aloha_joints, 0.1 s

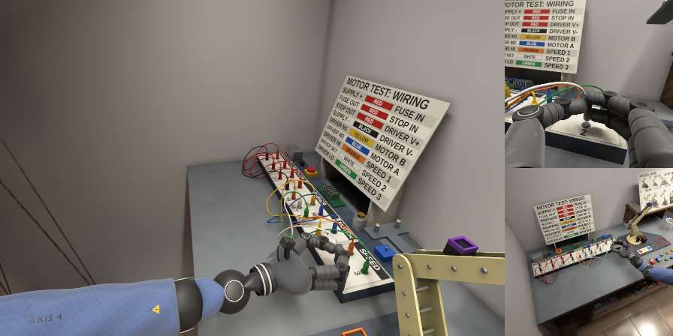R joints 11 43 -41 75 30 4 140, 893 -512 87, 100 3 -3, 3 -100 2, 0, tips 0 -14 160, 15 3 160, -15 11 161. Torso joints 933. Base. Camera 543 -840 538, 34 81 -47, 92 -39 0
[0.194, 0.758, -0.708, 1.315, 0.530, 0.077, 2.452, 0.00, 0.000, -0.014, 0.160, 0.015, 0.003, 0.160, -0.015, 0.011, 0.161, 0.933, 0.000, 0.000, 0.000]

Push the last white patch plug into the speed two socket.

[0.195, 0.757, -0.708, 1.314, 0.532, 0.076, 2.448, 0.00, 0.000, -0.001, 0.151, 0.015, -0.007, 0.154, -0.015, -0.001, 0.155, 0.933, 0.000, 0.000, 0.001]
